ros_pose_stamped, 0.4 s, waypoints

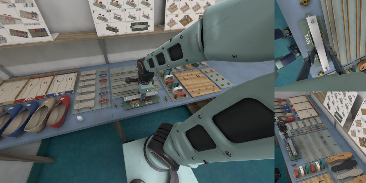R 350 0 73, 24 0 -97, 97 0 24, 41. Base. Camera -5 116 552, 62 -16 -77, -25 -97 0
pose: {position: {x: 0.3501, y: -0.0003, z: 0.0732}, orientation: {x: 0.701, y: 0.703, z: 0.084, w: 0.088}}
gripper: {position: 0.0407}
base: {forward: 0.0000, left: 0.0000, turn_left: 0.000}

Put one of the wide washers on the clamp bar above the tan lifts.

pose: {position: {x: 0.3732, y: 0.0073, z: 0.1100}, orientation: {x: 0.701, y: 0.703, z: 0.081, w: 0.086}}
